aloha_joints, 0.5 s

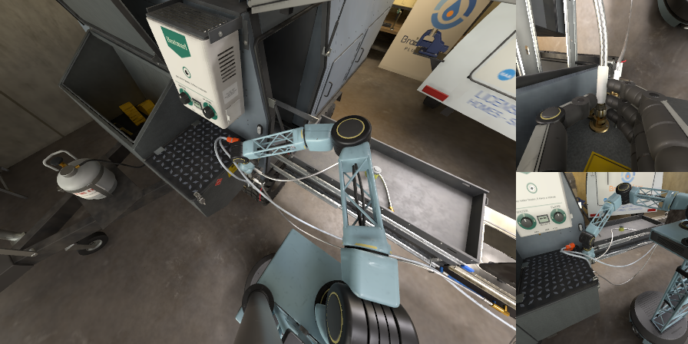R joints -24 82 64 99 -103 75 -55, 427 609 947, 34 -1 -94, -94 -1 -34, 13, tips 0 -20 174, 30 16 178, 0 16 178, -30 19 179. Torso joints 719. Base. Camera -7 242 1855, 41 31 -86, 61 -80 0
[-0.412, 1.428, 1.115, 1.731, -1.794, 1.306, -0.952, 0.08, 0.000, -0.020, 0.174, 0.030, 0.016, 0.178, 0.000, 0.016, 0.178, -0.030, 0.019, 0.179, 0.719, 0.000, 0.000, 0.000]

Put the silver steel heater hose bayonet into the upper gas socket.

[-0.428, 1.438, 1.127, 1.674, -1.731, 1.326, -1.001, 0.22, 0.000, -0.031, 0.176, 0.030, 0.025, 0.177, 0.000, 0.026, 0.177, -0.030, 0.025, 0.179, 0.719, 0.000, 0.000, 0.000]
